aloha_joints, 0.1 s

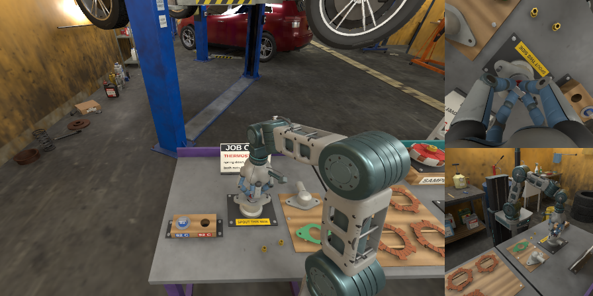R joints 40 -62 9 110 0 62 -67, 508 22 972, 0 0 -100, 2 100 0, 22, tips 0 -20 156, 13 0 156, 0 20 156, -13 0 156. Torso joints 572. Base. Camera 26 159 1557, 79 -3 -61, -4 -100 0
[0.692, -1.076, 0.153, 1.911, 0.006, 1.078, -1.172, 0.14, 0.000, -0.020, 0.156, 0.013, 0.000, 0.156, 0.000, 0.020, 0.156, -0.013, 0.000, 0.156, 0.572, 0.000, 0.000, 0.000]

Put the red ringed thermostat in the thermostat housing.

[0.695, -1.080, 0.169, 1.933, 0.005, 1.039, -1.171, 0.05, 0.000, -0.005, 0.148, -0.013, 0.000, 0.139, 0.000, -0.006, 0.141, 0.013, 0.000, 0.139, 0.572, 0.000, 0.000, 0.000]
